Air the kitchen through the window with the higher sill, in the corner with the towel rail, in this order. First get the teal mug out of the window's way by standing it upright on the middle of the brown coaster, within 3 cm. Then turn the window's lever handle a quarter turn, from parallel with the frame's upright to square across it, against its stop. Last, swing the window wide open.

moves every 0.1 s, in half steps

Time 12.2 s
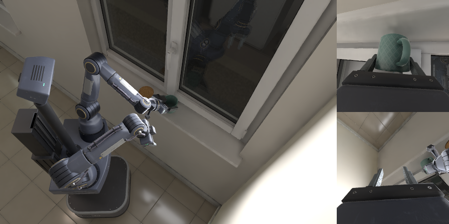C558 R494773385533592522472487595056e412736328 L517804460569554548443501582085e420736467

R511480591515480469500 L419500570500496500500
R511478591515482469500 L419500570501496502500
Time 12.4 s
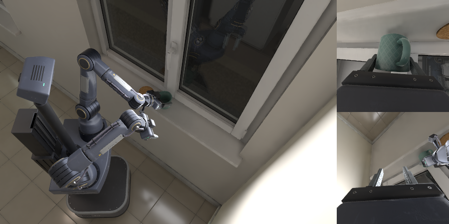C558 R495771395541586529464486592056e412736328 L509804467569554548442501581085e412735472

R510478589516482470500 L420498571501494502500
R510480582516482473500 L422498570
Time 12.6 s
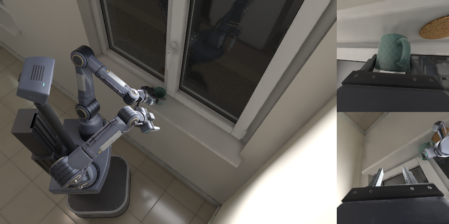C558 R496769404547580537457485589056e413735329 L501804474567555550440500580085e403735477

R510482574514484474500 L423498572500496500500
R506482563512486478500 L423498572500496500500
